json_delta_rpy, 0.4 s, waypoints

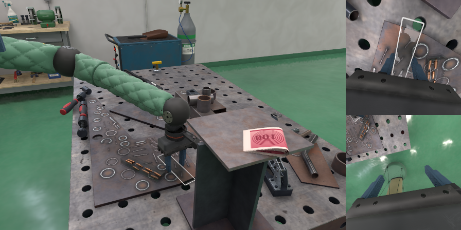R 555 -323 496, 0 0 -100, 0 -100 0, 110. L 896 -64 23, 0 0 -100, -97 -24 0, 44. Camera 675 -659 564, 29 83 -48, 94 -34 0

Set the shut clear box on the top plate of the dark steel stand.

{"right": {"position": {"x": 0.3, "y": 0.0, "z": -0.1}, "rotation": {"roll": 0.0, "pitch": -0.1, "yaw": 0.0}}, "left": {"position": {"x": -5.8, "y": 2.1, "z": 37.9}, "rotation": {"roll": -0.4, "pitch": 0.1, "yaw": 4.6}, "grip": 0.30}}
